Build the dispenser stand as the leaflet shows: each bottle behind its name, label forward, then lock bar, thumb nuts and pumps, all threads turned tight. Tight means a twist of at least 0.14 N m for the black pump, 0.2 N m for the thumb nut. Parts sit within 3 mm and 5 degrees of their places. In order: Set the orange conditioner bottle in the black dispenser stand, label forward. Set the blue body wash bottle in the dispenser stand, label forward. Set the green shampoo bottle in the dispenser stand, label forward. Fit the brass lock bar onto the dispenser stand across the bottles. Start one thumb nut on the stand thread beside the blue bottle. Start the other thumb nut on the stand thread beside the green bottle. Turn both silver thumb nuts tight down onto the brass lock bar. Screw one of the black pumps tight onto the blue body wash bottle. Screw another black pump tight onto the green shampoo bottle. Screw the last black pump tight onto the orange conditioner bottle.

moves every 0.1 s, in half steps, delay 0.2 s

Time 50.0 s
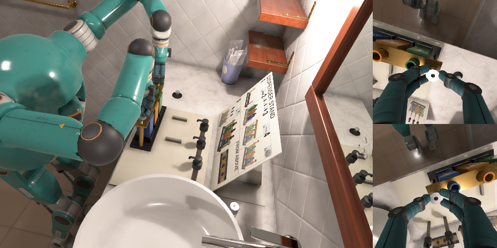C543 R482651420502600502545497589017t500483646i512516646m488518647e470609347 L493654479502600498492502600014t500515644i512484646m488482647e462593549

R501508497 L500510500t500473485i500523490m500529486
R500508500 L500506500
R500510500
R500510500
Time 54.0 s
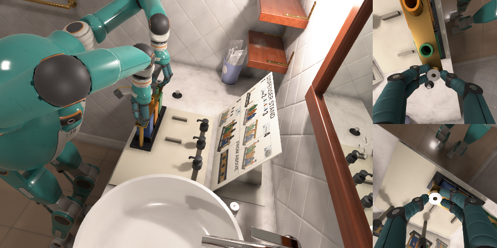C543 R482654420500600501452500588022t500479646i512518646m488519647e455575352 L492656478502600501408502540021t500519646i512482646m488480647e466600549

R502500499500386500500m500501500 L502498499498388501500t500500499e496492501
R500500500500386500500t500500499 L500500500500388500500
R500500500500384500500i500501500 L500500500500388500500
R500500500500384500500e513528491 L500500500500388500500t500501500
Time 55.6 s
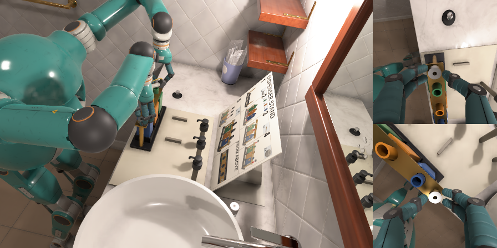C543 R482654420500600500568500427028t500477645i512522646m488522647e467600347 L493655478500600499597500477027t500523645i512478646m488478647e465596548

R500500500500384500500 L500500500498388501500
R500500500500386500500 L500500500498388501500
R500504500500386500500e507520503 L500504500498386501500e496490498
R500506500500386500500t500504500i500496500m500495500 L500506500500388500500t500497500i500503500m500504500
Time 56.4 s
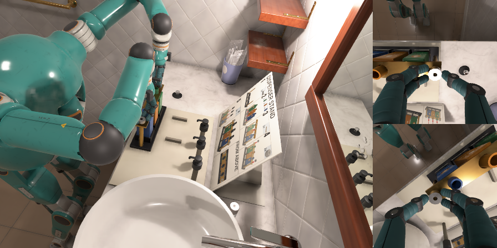C543 R482655420500600499562501579022t500480645i512519646m488518647e470610347 L493656478500600500512500599022t500521645i512481646m488482647e464593547

R500500500500496500500t500506498i500497499m500497498 L499500498500496500500t500488496i500507498m500508497
Rt500508497m500496498 Lt500483493i500510496m500511495
R500500500t500504498i500500499m500498499 Lt500482493i500511496m500512495
R500500500500508500500t500505499i500500499 L499498498500508500500t500480491i500512495m500515494
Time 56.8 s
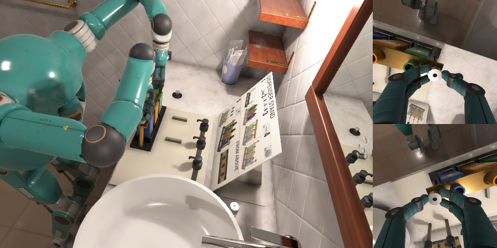C543 R482655420500600499544501590019t500480645i512516646m488516646e471612348 L493656478500600500492500600018t500520645i512484646m488484646e464593547

R500500500500548500500t500509497i500496498m500494498e496486498 L499498498500546500500t500478490i500514494m500516493
R500500500500590500500t500516494i500490497m500488496 L501500497500588500500t500475488i500516493m500518492
R501500502502608499500t500522490i500486495m500484494 L501500497500608500500m500519492e502500499
R501500502502610499500t500523489i500485494m500483493 L499498498502612499500m500518492
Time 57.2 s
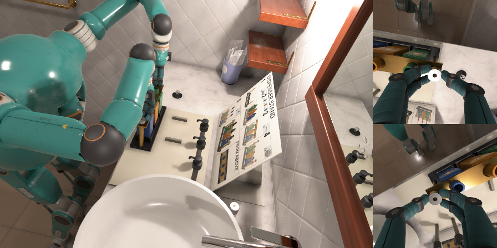C543 R482655420500600499565501576017t500481645i512516645m488516646e470611348 L493656478500600500514500599017t500519645i512485645m488485646e464593547

R500500500500612500500t500524488i500485494m500483493e493478497 L499498498501612497500t500475488
R500500500500612500500 L499498498500612500500
R500500500500612500500t500523489 L499500498500610500500
R500500500500612500500e494478502 L499498498502610499500
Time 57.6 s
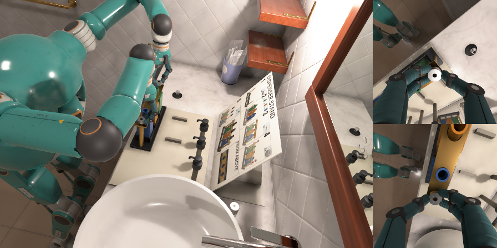C543 R482655420499600500600501503015t500482644i512514645m488515646e469607347 L493656478500600500582500557016t500519644i512485645m488485645e464594547

R500500500500610500500 L499498498502610499500
R500500500500612500500t500522490e492474498 L499500498502612499500
R500500500500610500500 L499498498500612500500e500502500
R500498500500612500500 L500498500500612500500
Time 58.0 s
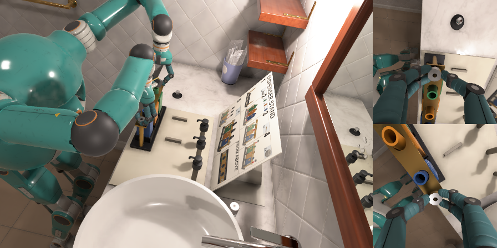C543 R482655420500600500570500428015t500483644i512514645m488515646e468602347 L493657478500600500598500480016t500519644i512485645m488485645e465595547

R499498498500612500500 L500500500501610497500
R499500498500610500500t500519492i500487495m500486495 L500498500501610497500
R497500499500610500500t500514495i500491497m500490497e488470503 L500498500500610500500e500498500
R497500499500612500500t500517493i500489496m500488495 L500500500500608500500
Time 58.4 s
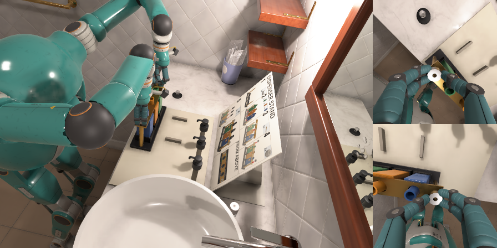C543 R482655420500600500492500400015t500483644i512514645m488515646e466597347 L493657478500600500551500414016t500519644i512485645m488485645e466597548

R498500501500612500500t500519492i500488496m500486495 L500498500501608497500
R498500501500610500500t500521491i500486495m500485494 L500498500501610497500t500481491i500512495m500515494
R498500501500610500500t500520491e488472508 L500500500502610499500t500483493i500510496m500513496
R497500502500610500500t500519492i500487495m500486495 L500500500500608500500t500482492i500511496m500514495
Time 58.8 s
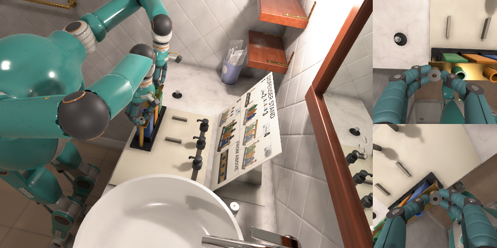C543 R483655420500600500421500439015t500482645i512515645m488515646e464591348 L493657478500600500471500404016t500519644i512485645m488485645e466597548

R497500502500612500500 L500498500500608500500t500479491i500514495m500516494e500502500
R497500502500612500500 L500500500500610500500t500476489i500516493m500519492
R497500502500612500500t500518492i500489495m500488495e485468513 L500500500500610500500t500475488i500517493
R497500502500610500500t500517493i500489496 L500500500500608500500t500476488
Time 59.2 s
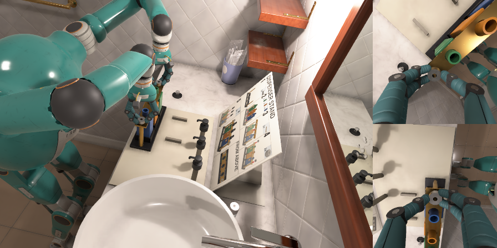C543 R482655420501600500402501518015t500482645i512514645m488515646e461585349 L493657478500600500410500456017t500518644i512485645m488484646e467599548

R498500504500610500500i500490496m500489496 L502500499501608497500i500516493
R498500504500604500500t500513495i500492497m500492497 L502500499501602497500t500482492i500512495m500515494e500500500
R498500504502570499500t500505498i500497499m500497499 L502498499500568500500t500494498i500504499m500505499
Rt500499500i500501500m500501500 Lt500501500i500499500m500499500
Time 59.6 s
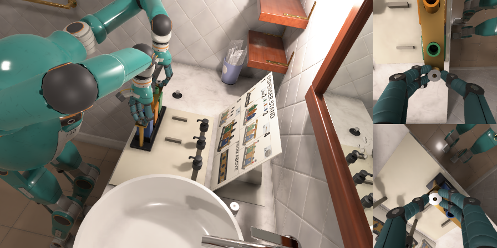C543 R482656420500600499447501585015t500482645i512514645m488514646e458579352 L493657478501600500406500534016t500518644i512486645m488484646e467600548

R499494503501474502500t500499500i500502500m500502500 L502494499500476500500t500502500i500498500m500498500
R498490501501434502500t500498500i500504500m500504500 L500490500500436500500i500497500m500497500
R500492500500408500500t500499499e509518489 L500492500498410501500i500498500
R500496500500392500500e513524491 L500496500498396501500
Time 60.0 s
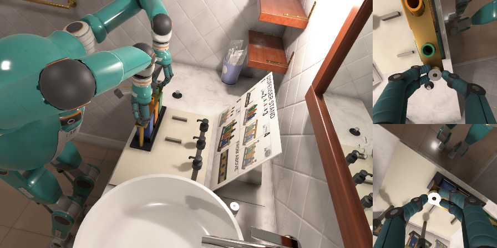C543 R482655420500600500452500587020t500478646i512516645m488516646e457577352 L493656478501600500408500539021t500522645i512484645m488483646e467600548

R501500502500386500500 L498500501498390501500
R502502499500386500500 L500500500498388501500
R502500499500386500500 L500500500500388500500i500499500m500499500e498490497
R500500500500386500500i500501500m500502500 L500500500500388500500i500497500m500498500
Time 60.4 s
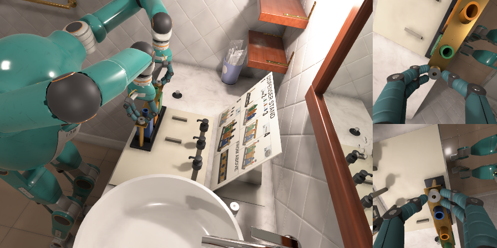C543 R482654420500600500403500526024t500478645i512518645m488519646e460583350 L493655478500600500407500463022t500521645i512482646m488481646e467599548

R498500501500386500500i500502501e511524495 L500500500498388501500t500501501i500497501
R500500500500386500500t500500501i500503501m500502501 L500500500498388501500
R500500500500386500500t500499501 L500500500498388501500i500498501m500498501e496490498
R500500500500386500500m500501500 L500500500498390501500m500499500
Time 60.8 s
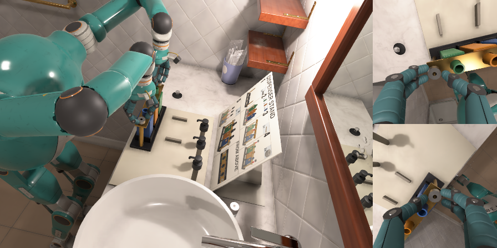C543 R482654420500600500418500443025t500478645i512519646m488520646e463589348 L493655478500600500466500406025t500522645i512480646m488480646e466598548

R499502498500386500500m500501500 L500500500498390501500m500499500
R500502500500384500500e508524494 L500500500499386503500t500501500
R500500500500384500500i500501500 L500500500501386502500
R500498500500386500500 L500500500500388500500e496490498
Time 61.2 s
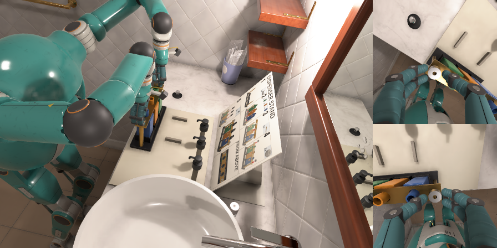C543 R482654420500600500490500401027t500477646i512521646m488522647e465595347 L493655478500600500547500412027t500523646i512479647m488478646e465596548

R500500500500386500500 L500500500500388500500
R500502500500386500500 L500500500498388501500
R500502500500384500500e507522500 L500500500498388501500
R500500500500384500500 L500500500498388501500
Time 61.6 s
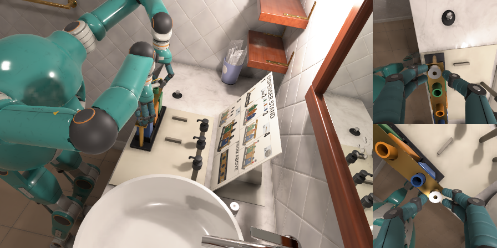C543 R482654420500600500569500427028t500477646i512522646m488522647e467600347 L493655478500600500597500477028t500523646i512479647m488478646e465595547

R500500500500384500500 L500500500498388501500
R500502500500386500500 L500502500500388500500e496490498
R500502500500386500500e506520501 L500502500500388500500
R500504500500384500500t500505500i500497500m500496500 L500504500498388501500t500495500i500504500m500504500
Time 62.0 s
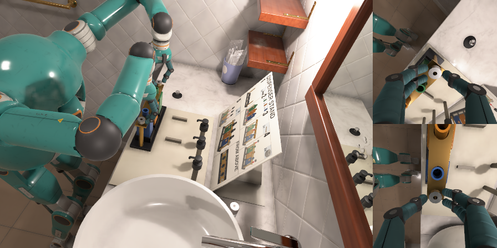C543 R482654420500600500600500506028t500477646i512522646m488522647e469606347 L493655478500600500582500557028t500523646i512479647m488478646e465594547

R500506500500384500500i500496500m500495500 L500506500498388501500i500505500
R500508500498394501500t500506500i500496500m500495500e505518504 L500508500498396501500t500495500i500505500m500504500
R501504502500434500500t500500499i500496501m500496500 L500504500498436501500t500499500i500501500m500501500
R501500502500476500500t500505498i500498499m500497499 L499500498500476500500t500492497i500504498m500504499
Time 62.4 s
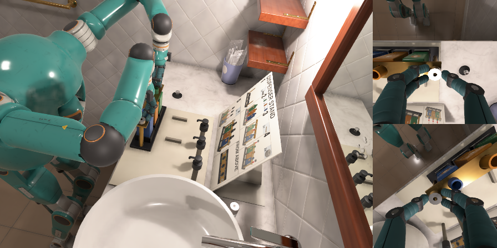C543 R482655420500600500561500579022t500480646i512519646m488518647e470611347 L493656478500600500513500599021t500520646i512482647m488481646e464593547

R500500500t500514495i500493497m500492497 L499500498t500483493i500510496m500510496
Rt500522491i500488495m500487495 Lt500477489i500516493m500515494
R500500500500508500500t500522490i500488495m500486494 L499500498500508500500t500478490i500515494m500512495
R501500502500546500500t500521491m500485494 L499500498500546500500t500478490i500516494m500512495
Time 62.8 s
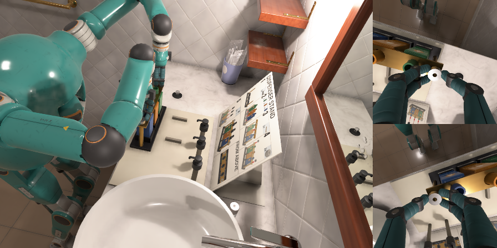C543 R482655420500600499544501590017t500481645i512515645m488516646e471612348 L493657478500600500493500600017t500519645i512484646m488485645e464593547

R501500502500588500500t500519492m500486495 L499500498500588500500t500478490m500513495
R501500502502610499500i500490497 L499500498500608500500i500516494e502502499
R501500502502614499500e493476497 L499500498500610500500
R501500502500614500500m500487495 L499500498502610499500
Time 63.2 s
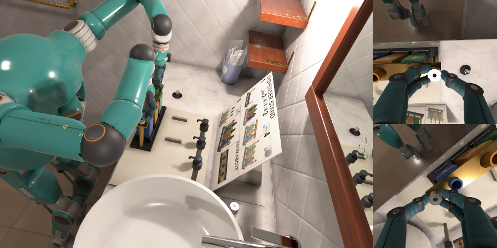C543 R482656420499600499578501563015t500482645i512514645m488515646e470611348 L493657478500600500535500594015t500518645i512485645m488486645e464594547

R503500501500612500500t500518492 L499500498502610499500
R502500499500612500500t500517493i500491497 L499500498500612500500
R502500499500614500500e492474498 L499498498500612500500i500514495m500511496e500502500
R500500500500612500500m500488495 L499500498502612499500
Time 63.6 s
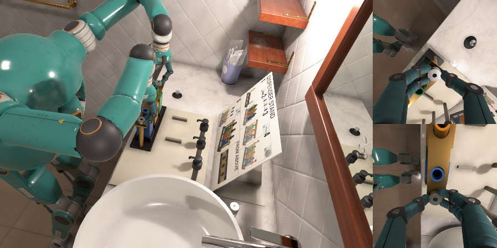C543 R482656420500600500599500484015t500482645i512514645m488516646e469607347 L493657478500600500592500539015t500518645i512485646m488486645e465594547

R499500498500612500500 L499500498502612499500
R499500498500612500500 L499500498502612499500t500480491
R499500498500610500500t500511496i500495498m500491497e490474500 L498500501500610500500e499502503
R499500498500612500500t500513496i500494498m500490497 L498500501500608500500
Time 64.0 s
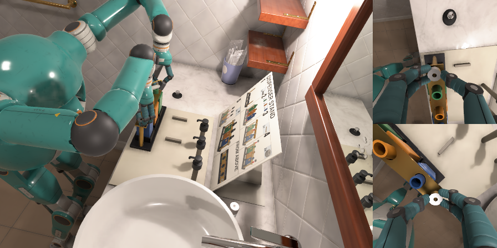C543 R482656420500600500553501415015t500483645i512515645m488516646e468602347 L493657478499600500591501459015t500518645i512484646m488486645e465596547

R499500498500612500500t500514494i500492497m500489496 L500500500501608497500
R497500499500612500500t500516493i500491496m500488495 L500500500501610497500
R497500499500612500500i500491497m500488496e489472505 L500500500500610500500t500481492i500514495m500511496e500500500
R497500499500612500500t500515494 L500500500500608500500
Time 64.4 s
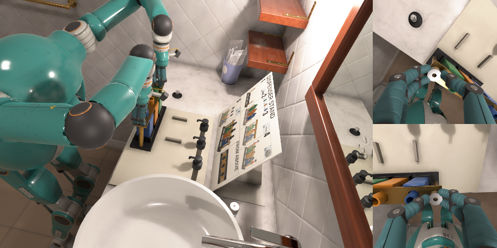C543 R483656420500600501473501404016t500482645i512515645m488516646e466597347 L493657478500600500532500405015t500518645i512485646m488486645e466597547

R496500501500612500500 L500500500501610497500
R496500501500612500500e487470506 L500500500501610497500t500482492
R497500502501612502500 L500500500500610500500i500513495
R497500502501610502500 L501500502500608500500m500511496
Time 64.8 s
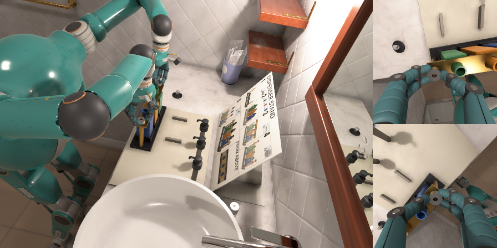C543 R483656420501600500410501456016t500482645i512515645m488516646e464591347 L493657478500600501452501412015t500518645i512484646m488486645e466597548

R497500502500610500500i500492497m500490496 L502500499500608500500e500498500
R498500504500610500500t500514494 L502500499500608500500
R498500504500610500500i500493497e486468515 L502500499499610498500
R498500504500610500500 L502500499501608497500
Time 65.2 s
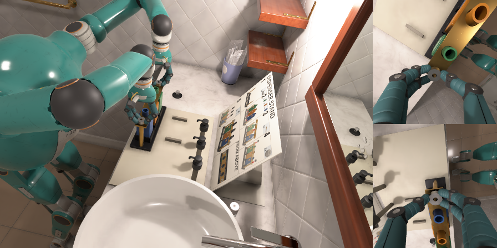C543 R482656420501600500407501538016t500482645i512515645m488516646e461585349 L493657478500600500403500475015t500518645i512485646m488485645e466599548

R498500504500604500500t500511496i500495498m500492497 L502500499502602499500t500486494i500510496m500508497
R498500504502570499500t500504499i500498500m500497500 L502500499500568500500t500495498i500503499m500503499
R499498503t500499500i500501500m500501500 Lt500501500i500499500m500499500
R499492503501474502500t500498500i500502500m500502500 L501492497500476500500t500502500i500498500m500498500
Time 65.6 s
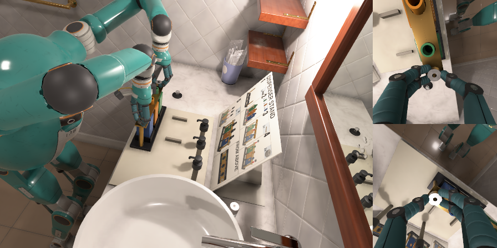C543 R482656420500600499460501592016t500482646i512514645m488515646e458579352 L493657478500600501412500548016t500518645i512485646m488486645e467600548

R499488503501434502500t500498500i500504500m500503500 L501488497500436500500t500502500i500497500m500496500
R501490502500408500500t500498499i500504500m500504500 L500490500498410501500t500501500e494488499
R500496500500392500500m500503500e512522492 L500496500498394501500i500498500e494488499
R500500500500386500500i500501500 L500500500498388501500i500498500
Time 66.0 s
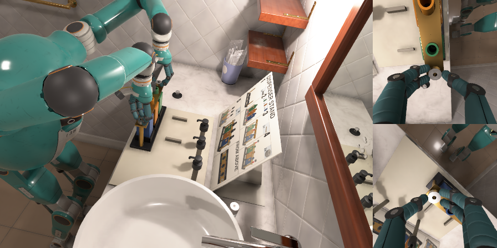C543 R482654420500600500437500578022t500478646i512517645m488518646e458580351 L493655478501600500403501524023t500522645i512482646m488482645e467600548

R500502500500386500500i500501500m500501500 L500500500498388501500i500498500m500498501
R500502500500386500500i500502501m500501500 L500500500498388501500t500501500i500498500m500498501
R500500500500384500500m500502500 L500500500501388502500m500497501e499490496
R500500500500386500500i500502501 L500500500501390502500
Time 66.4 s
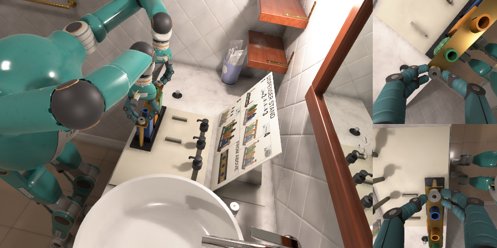C543 R482654420500600500400500504026t500477645i512519645m488520646e461586349 L493655478500600500417500444024t500522645i512480646m488481646e466598548

R500500500500386500500e509522496 L500500500498388501500
R502500499500386500500 L500500500498388501500
R500500500500384500500i500501500 L498500501500386500500
R500502500500384500500 L500500500500388500500e496490498
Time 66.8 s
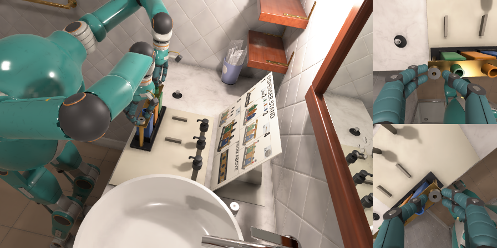C543 R482654420500600500432500427027t500477645i512521646m488522646e464592347 L493655478500600500486500401027t500523645i512479646m488478646e466597548

R500500500500386500500 L500500500498388501500i500499500
R500500500500386500500e507520500 L500500500498388501500
R500500500500384500500 L500500500498388501500
R500500500500384500500 L500500500500388500500
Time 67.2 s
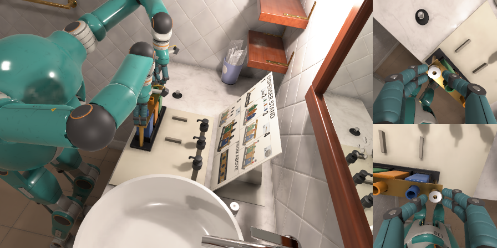C543 R482654420500600500511500401028t500477645i512522646m488522646e466598347 L493655478500600500565500424027t500523645i512478646m488478646e465596547

R500502500500386500500 L500502500501388502500
R500500500500386500500e506520501 L500500500498388501500e496492498
R500500500500384500500 L500498500498388501500
R500500500500386500500 L500498500498388501500
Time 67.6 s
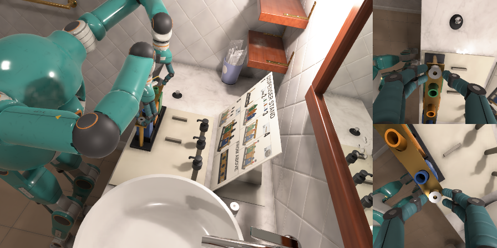C543 R482654420500600500583500444028t500477645i512522646m488522646e468603347 L493655478500600500600500498027t500523645i512478646m488478646e465595547

R500502500500386500500 L500502500498388501500
R500504500500384500500 L500504500500388500500e496492498
R500504500500384500500t500503500i500496500m500496500e505516504 L500506500500388500500t500496500i500503500m500504500
R499506498498384501500t500504500i500495500 L500506500498388501500t500495500i500504500m500505500
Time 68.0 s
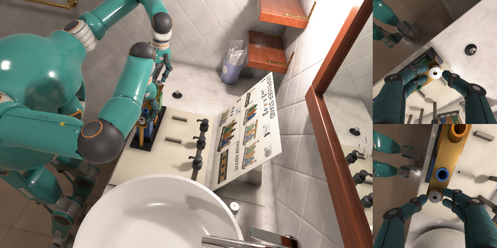C543 R482654420500600500596500527028t500477645i512522646m488522646e470608347 L493655478500600499568500573027t500523645i512478646m488478646e464594547

R500504500500394500500m500496500 L500504500498396501500t500498500
R500506500500434500500t500499500i500496500m500495500 L500504500499434503500t500500499i500504500m500504500
R500502500500476500500t500507498i500496499m500496499 L500502500500476500500t500499499i500501500m500499500
Rt500518493i500488495m500488495 Lt500488496i500506498m500507497
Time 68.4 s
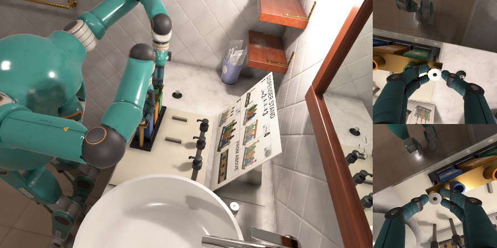C543 R482655420500600500548500588021t500479645i512517646m488518646e471613348 L493656478500600500497500600022t500521646i512481646m488483647e464592547

Rt500524489i500483492m500484492 L500500500t500478491i500513495m500514494
R501500502500508500500t500521490i500485493m500485493 L499500498500508500500t500471486i500520492m500521491
R501500502500546500500t500524489i500483493m500483493 L501500497500546500500t500473487i500518493m500519492
R501498502500590500500 L501500497500588500500t500475487i500516493
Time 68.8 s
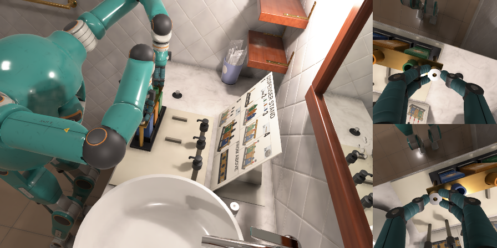C543 R482656420500600500544501590015t500482644i512514645m488515645e471613348 L493657479500600500493500600015t500518645i512485645m488485645e464593547

R501498502500608500500e493476497 L501500497500606500500t500476489i500515494m500516494e502500499
R501500502499612498500 L499500498500610500500t500477489i500514494m500515494
R501500502501614497500 L499500498502610499500t500478490i500513495
R501498502502614499500 L499500498502610499500t500479490m500514494
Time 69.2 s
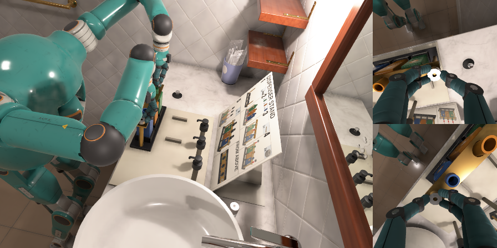C543 R482656420499600499589501545015t500482644i512514645m488515645e470611347 L493657478500600500553500585015t500517645i512485645m488486645e464593547

R500498500500612500500e493478497 L499500498502610499500t500479491i500512495e502502499
R502500499500612500500t500522490i500484494 L499500498500610500500t500480491m500514495
R500500500500612500500 L499500498500612500500
R500498500500612500500t500521490i500485494m500484494e492474498 L499500498502610499500
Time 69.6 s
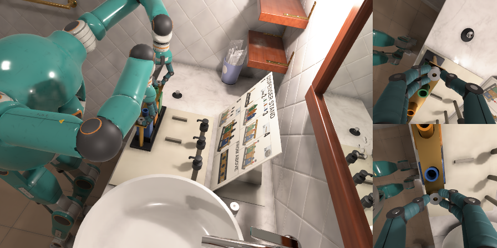C543 R482656420499600500593500464015t500483644i512514645m488515645e469607347 L493657478500600500598500519015t500518645i512485645m488486645e465594547

R500500500500612500500 L497500499502610499500
R499500498500612500500 L498500501500610500500m500513495e498500501
R499500498500612500500t500520491m500484494 L498500501500608500500
R499500498500610500500e491476501 L498500501501608497500i500512496
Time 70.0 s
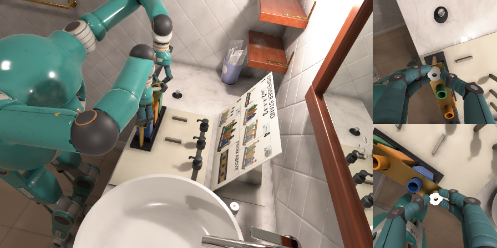C543 R482656420500600500535501406015t500483644i512515646m488515646e468602347 L493657478499600500581501441015t500518645i512485645m488486646e466596547

R497500499500610500500i500485494m500485494 L500500500501608497500
R497500499500612500500t500520491 L500500500502608499500
R497500499500612500500t500519491i500486494e490472507 L500500500502608499500
R497500499500610500500i500486495 L500500500500608500500t500481492i500512495
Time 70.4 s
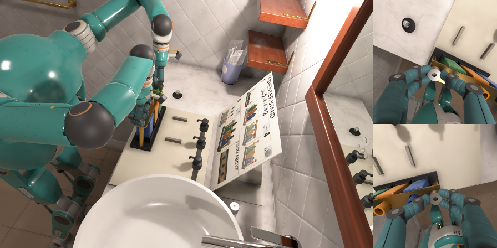C543 R482656420500600501453501412015t500483644i512515646m488515646e466597347 L493657478500600500512500401015t500517645i512485646m488485646e466596547

R496498501500612500500 L501500502500610500500
R497498502500612500500 L501500502500610500500e500502500
R497500502500610500500e487468509 L500500500499608498500
R497500502500610500500 L500500500499608498500
